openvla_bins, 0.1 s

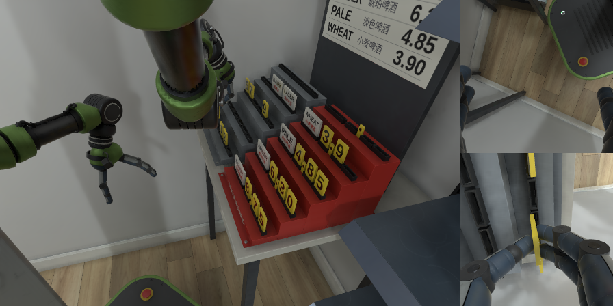R -41 -167 918, -11 75 66, -96 10 -27, 0, tips 0 -9 145, 12 7 147, -12 8 147. L -297 96 801, 44 78 46, -82 55 -15, 126, tips 0 75 145, 12 -74 147, -12 -74 147. Base. Camera 549, 1 -78 -62

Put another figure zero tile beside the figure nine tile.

138 131 113 128 128 128 0 128 128 128 128 128 128 128 128 128 128 128 128 128 128 128 255 128 128 128 128 128 128 128 128 128 128 128 128
